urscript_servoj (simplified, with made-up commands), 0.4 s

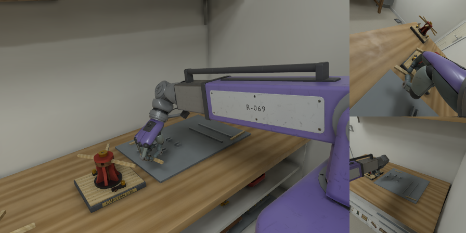R joints 1 82 112 35 -90 -105, 602 91 61, 0 -1 -100, -19 98 -1, 0, tips 17 38 103, 19 57 103, 7 32 71, -8 28 65, -17 31 57. Torso joints 698. Base. Camera -27 439 498, 75 -54 -37, -60 -79 -7
servoj([0.0220, 1.4270, 0.112, 0.6163, -1.5779, -1.8306])
rq_move(255)
set_thumb([0.017, 0.038, 0.103])
set_index([0.019, 0.057, 0.103])
set_middle([0.007, 0.032, 0.071])
set_ring([-0.008, 0.028, 0.065])
set_little([-0.017, 0.031, 0.057])
set_torso([0.698])
set_base([0.000, 0.000, 0.0000])

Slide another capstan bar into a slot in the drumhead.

servoj([-0.1644, 1.5132, 0.036, 0.5896, -1.3006, -1.2901])
set_thumb([0.019, 0.041, 0.102])
set_index([0.020, 0.053, 0.102])
set_middle([0.007, 0.032, 0.072])
set_ring([-0.008, 0.029, 0.064])
set_little([-0.017, 0.031, 0.058])
set_base([0.000, 0.000, -0.0001])
